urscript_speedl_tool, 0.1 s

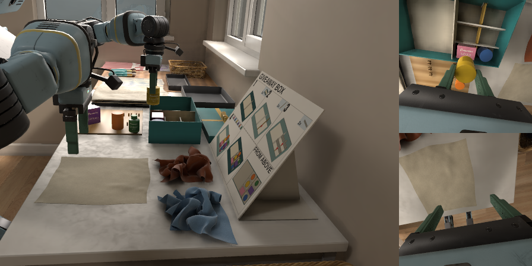R -249 294 701, 0 100 0, 14 0 -99, 110. L -142 284 1162, -1 100 -1, 4 0 -100, 44. Base. Camera 444, 3 35 94, 100 -7 0

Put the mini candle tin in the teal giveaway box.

speedl(in_tool([0.000, 0.000, 0.000, 0.00, 0.00, 0.00]), a=5) # right
rq_move(0) # right
speedl(in_tool([0.165, -0.018, 0.011, 0.03, 0.00, -0.23]), a=5) # left
rq_move(159) # left
set_base([0.000, 0.000, 0.00])
